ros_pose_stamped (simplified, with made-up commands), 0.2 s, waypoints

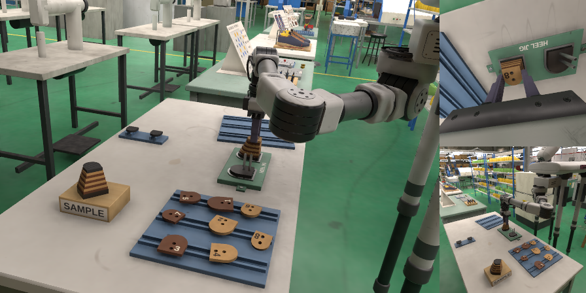R 589 -27 84, 0 0 -100, -12 99 -1, 37. Base. Camera 345 1025 494, 29 -87 -39, -93 -35 8
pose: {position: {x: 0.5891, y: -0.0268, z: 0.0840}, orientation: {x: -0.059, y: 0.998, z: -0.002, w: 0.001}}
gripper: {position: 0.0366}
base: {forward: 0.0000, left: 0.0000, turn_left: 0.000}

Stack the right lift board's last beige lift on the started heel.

pose: {position: {x: 0.5890, y: -0.0268, z: 0.0812}, orientation: {x: -0.059, y: 0.998, z: -0.002, w: 0.001}}
gripper: {position: 0.0516}
base: {forward: -0.0001, left: 0.0001, turn_left: 0.000}
